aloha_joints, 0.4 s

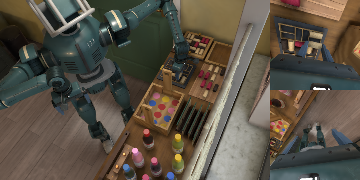R joints 116 39 -86 119 -63 97 -97, 333 -115 352, 0 0 -100, 0 -100 0, 110. L joints 94 113 -121 122 77 -66 47, 227 464 63, 3 -6 -100, 58 -82 6, 44. Torso joints 488. Base. Camera 968 6 1221, -55 13 -82, 42 90 -13
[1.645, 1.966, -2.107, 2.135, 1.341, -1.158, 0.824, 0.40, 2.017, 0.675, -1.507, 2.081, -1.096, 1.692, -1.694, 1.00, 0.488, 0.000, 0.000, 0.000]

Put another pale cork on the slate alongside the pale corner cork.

[1.644, 1.957, -2.125, 2.129, 1.333, -1.141, 0.829, 0.34, 2.017, 0.675, -1.506, 2.081, -1.096, 1.692, -1.694, 1.00, 0.488, 0.000, 0.000, 0.000]
